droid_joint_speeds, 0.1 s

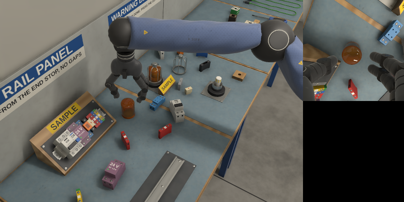R joints 128 -18 -119 51 -83 53 -81, 817 283 111, 0 0 -100, -59 -81 0, 68, tips 0 -46 176, 15 44 178, -15 44 178. Torso joints 397. Base. Camera 53 638 903, 61 -37 -70, -51 -86 0

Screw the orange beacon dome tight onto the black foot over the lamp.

[0.00, 0.02, -0.14, 0.23, 0.43, 0.03, 0.30, 0.55, 0.000, 0.000, 0.000, 0.000, 0.000, 0.000, 0.000, 0.000, 0.000, 0.007, 0.000, 0.000, 0.00]
